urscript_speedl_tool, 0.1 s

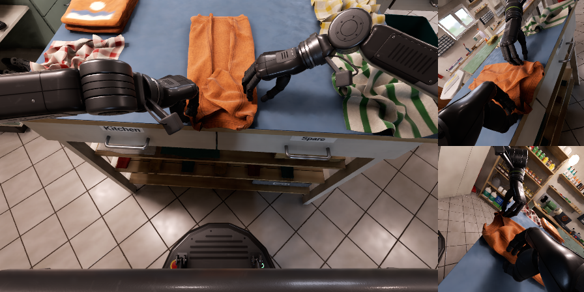R 100 414 364, -24 97 0, -97 -23 3, 21, tips 15 29 124, 21 65 125, 4 65 125, -12 66 122, -27 67 109. L -72 415 307, 7 99 8, -61 11 -78, 1, tips 15 -35 124, 21 -51 126, 5 -52 125, -13 -46 122, -28 -49 109. Base. Head 0 56. Camera 1298, 0 88 47, 100 0 0

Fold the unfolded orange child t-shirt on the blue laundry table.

speedl(in_tool([0.003, 0.002, -0.019, 0.10, -0.02, 0.11]), a=5) # right
rq_move(186) # right
set_thumb([0.000, -0.011, 0.000]) # right
set_index([0.000, 0.011, 0.002]) # right
set_middle([0.000, 0.010, 0.003]) # right
set_ring([0.000, 0.012, 0.000]) # right
set_little([0.003, 0.013, 0.000]) # right
speedl(in_tool([0.000, 0.000, 0.000, 0.00, 0.00, 0.00]), a=5) # left
rq_move(255) # left
set_thumb([0.000, 0.000, 0.000]) # left
set_index([0.000, 0.000, 0.000]) # left
set_middle([0.000, 0.000, 0.000]) # left
set_ring([0.000, 0.000, 0.000]) # left
set_little([0.000, 0.000, 0.000]) # left
set_base([0.000, 0.000, 0.00])
set_head([0.00, 0.00])
